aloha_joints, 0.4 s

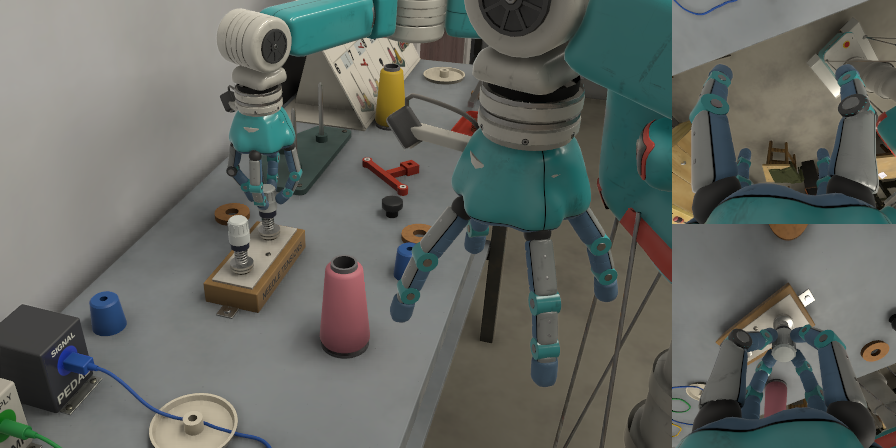R joints 90 38 -70 61 91 -93 -121, 595 -192 104, -1 -1 -100, -95 32 1, 23, tips 0 -19 124, 19 0 124, 0 18 124, -18 0 124. L joints 108 76 -76 98 -65 103 -41, 445 304 283, 0 0 -100, 0 -100 0, 126, tips 0 73 123, 73 0 123, 0 -73 123, -73 0 123. Torso joints 339. Base. Camera 612 698 599, -11 -84 -52, -99 13 -1
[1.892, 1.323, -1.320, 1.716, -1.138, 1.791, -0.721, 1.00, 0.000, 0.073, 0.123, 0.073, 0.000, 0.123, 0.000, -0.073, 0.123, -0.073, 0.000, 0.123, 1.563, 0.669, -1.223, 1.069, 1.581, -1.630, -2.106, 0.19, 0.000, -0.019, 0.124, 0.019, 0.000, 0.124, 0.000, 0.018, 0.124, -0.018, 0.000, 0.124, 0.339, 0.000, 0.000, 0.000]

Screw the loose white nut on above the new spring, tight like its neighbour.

[1.893, 1.324, -1.319, 1.717, -1.137, 1.792, -0.721, 1.00, 0.000, 0.073, 0.123, 0.073, 0.000, 0.123, 0.000, -0.073, 0.123, -0.073, 0.000, 0.123, 1.565, 0.673, -1.228, 1.074, 1.586, -1.624, -1.308, 0.05, 0.000, 0.003, 0.111, -0.010, 0.000, 0.105, 0.000, -0.011, 0.105, 0.010, 0.000, 0.105, 0.338, 0.000, 0.000, 0.000]
